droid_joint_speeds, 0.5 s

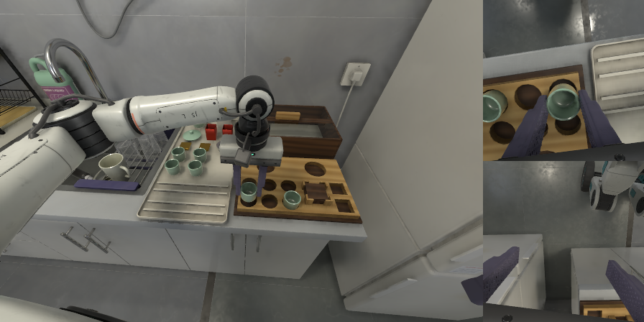R joints 6 109 19 135 121 -93 48, 270 -320 1000, 0 0 -100, 0 100 0, 128. L joints 83 24 -81 96 -96 98 -99, 452 72 870, 0 1 -100, -16 99 1, 44. Torso joints 298. Base. Camera 150 19 1272, 70 17 -69, 23 -97 0

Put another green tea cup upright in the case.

[0.00, 0.00, 0.00, 0.00, 0.00, 0.00, 0.00, 0.00, -0.04, 0.00, -0.03, -0.01, -0.04, -0.04, -0.01, 0.73, 0.000, 0.000, 0.000, 0.000]
